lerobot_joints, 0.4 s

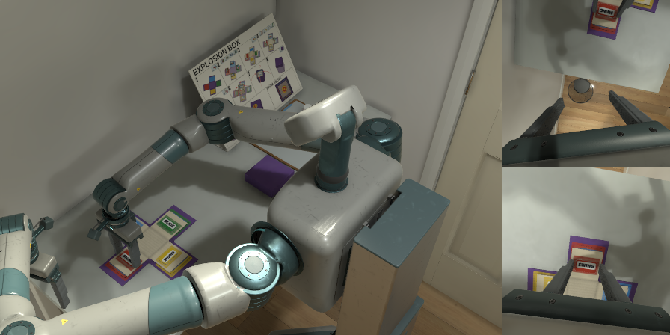R joints 82 -13 -99 70 -96 80 -6, 543 219 25, 0 0 -100, 100 1 0, 62. L joints 103 67 -112 103 -87 80 -35, 555 467 120, -1 0 -100, -94 -35 0, 110. Torso joints 695. Base. Camera -356 746 1431, 44 -52 -73, -77 -64 0
{"right_j1.pos": 81.6, "right_j2.pos": -13.1, "right_j3.pos": -99.2, "right_j4.pos": 70.2, "right_j5.pos": -95.5, "right_j6.pos": 80.4, "right_j7.pos": -6.0, "right_grip.pos": 48, "left_j1.pos": 103.0, "left_j2.pos": 67.5, "left_j3.pos": -111.7, "left_j4.pos": 103.1, "left_j5.pos": -87.5, "left_j6.pos": 79.7, "left_j7.pos": -35.4, "left_grip.pos": 86, "t1.pos": 695.0, "forward.pos": 0.0, "left.pos": 0.0, "turn_left.pos": 0.0}

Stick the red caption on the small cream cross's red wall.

{"right_j1.pos": 81.9, "right_j2.pos": -13.0, "right_j3.pos": -99.0, "right_j4.pos": 70.5, "right_j5.pos": -95.3, "right_j6.pos": 80.7, "right_j7.pos": -5.9, "right_grip.pos": 24, "left_j1.pos": 103.0, "left_j2.pos": 67.5, "left_j3.pos": -111.7, "left_j4.pos": 103.1, "left_j5.pos": -87.4, "left_j6.pos": 79.7, "left_j7.pos": -35.4, "left_grip.pos": 86, "t1.pos": 695.0, "forward.pos": 0.1, "left.pos": 0.1, "turn_left.pos": 0.0}
